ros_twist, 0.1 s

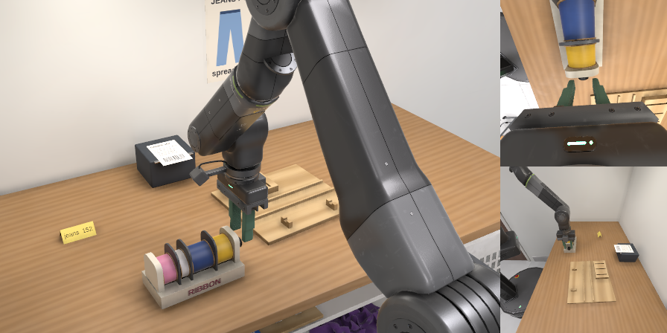R 475 -317 80, 1 0 -100, 85 -52 1, 34. Camera 60 507 737, 38 -79 -49, -90 -44 1

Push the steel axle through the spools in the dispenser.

twist: {linear: {x: -0.008, y: -0.018, z: 0.212}, angular: {x: -0.02, y: -0.05, z: 0.00}}
gripper: {position: 0.074}
